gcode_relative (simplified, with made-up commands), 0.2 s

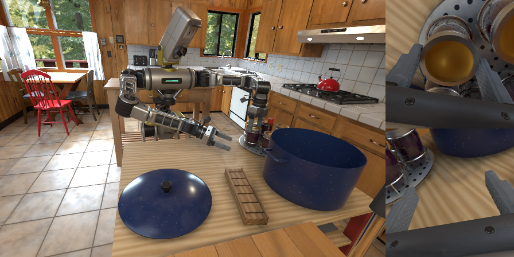R 504 173 72, 55 79 -26, 82 -57 0, 88. L 453 349 109, 0 0 -100, -35 94 0, 70. Base. Camera 1166 -273 482, -85 34 -41, 35 94 5

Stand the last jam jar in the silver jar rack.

T2 G91 G1 X-0.5 Y-0.1 Z-2.7 A0.0 B0.0 C0.0 S57.7
